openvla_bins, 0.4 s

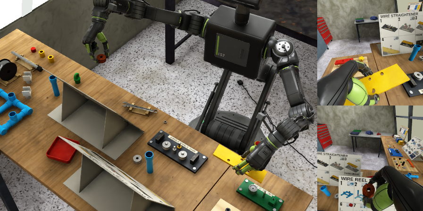R -226 -187 1720, 33 89 32, -79 45 -42, 18, tips 15 23 124, 15 68 125, 6 45 63, -10 43 56, -22 42 51. L 309 216 1659, -45 38 81, 50 -64 58, 51, tips 15 -15 124, 24 -81 126, 6 -81 126, -10 -43 56, -22 -41 51. Base. Camera 1497, -2 -68 -73

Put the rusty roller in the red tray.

128 127 129 128 128 128 8 128 128 128 128 128 128 128 128 128 128 128 128 128 128 128 128 127 128 128 128 128 96 128 128 128 128 128 128 128 128 128 128 128 128 128 128 128 105 51 159
